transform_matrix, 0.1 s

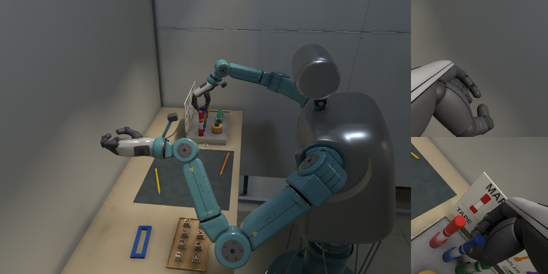R 645 -343 150, -3 1 -100, 94 35 -3, 12, tips 15 32 124, 21 58 125, 3 59 125. L 695 310 359, 90 -43 6, -43 -90 2, 7, tips 18 -31 106, 18 -63 108, 6 -44 74. Base. Camera 213 941 776, 27 -82 -50, -95 -30 -1
right matrix: -0.348 0.937 -0.033 0.645 0.937 0.348 0.007 -0.343 0.018 -0.028 -0.999 0.150; gripper: 0.012; thumb: 0.015 0.032 0.124; index: 0.021 0.058 0.125; middle: 0.003 0.059 0.125
left matrix: -0.052 -0.427 0.903 0.695 0.041 -0.904 -0.425 0.310 0.998 0.015 0.065 0.359; gripper: 0.007; thumb: 0.018 -0.031 0.106; index: 0.018 -0.063 0.108; middle: 0.006 -0.044 0.074
base: 0.000 0.000 0.000

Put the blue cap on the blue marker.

right matrix: -0.348 0.937 -0.034 0.645 0.937 0.348 0.007 -0.343 0.018 -0.029 -0.999 0.150; gripper: 0.000; thumb: 0.015 0.037 0.123; index: 0.021 0.054 0.124; middle: 0.004 0.057 0.124
left matrix: -0.052 -0.427 0.903 0.695 0.042 -0.904 -0.425 0.310 0.998 0.015 0.065 0.358; thumb: 0.018 -0.031 0.107
